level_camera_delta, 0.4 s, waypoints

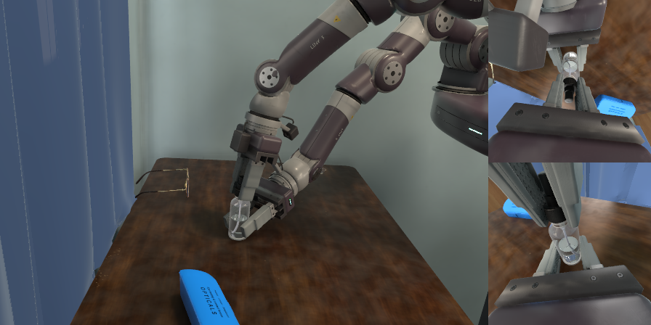R 10 403 758, -66 35 -67, -72 -1 70, 38. L 14 330 759, -22 97 -12, 49 1 -87, 25. Camera 432, 2 34 94, 100 -5 0

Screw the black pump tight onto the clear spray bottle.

R498501501498500499496 L500502498499557499496
